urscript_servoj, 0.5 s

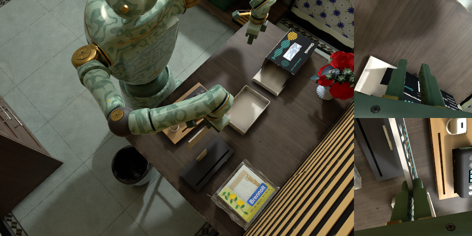R joints 118 15 -86 75 149 -130 17, 571 -68 965, -7 -3 -100, -100 -3 7, 4. L joints 120 83 -92 130 140 -120 113, 402 360 903, 0 0 -100, -43 90 0, 20. Torso joints 179. Base. Camera 776 -329 1857, -31 20 -93, 67 74 -6
servoj([2.0660, 0.2666, -1.5027, 1.3139, 2.5978, -2.2613, 0.2914]) # right
rq_move(245) # right
servoj([2.0973, 1.4567, -1.6124, 2.2611, 2.4365, -2.1002, 1.9753]) # left
rq_move(209) # left
set_torso([0.179])
set_base([0.000, 0.000, 0.0000])

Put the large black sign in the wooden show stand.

servoj([2.0460, 0.2243, -1.5704, 1.5305, 2.6316, -2.1149, 0.4946]) # right
rq_move(255) # right
servoj([2.0981, 1.4573, -1.6120, 2.2626, 2.4366, -2.1005, 1.9763]) # left
set_base([0.000, 0.000, 0.0001])
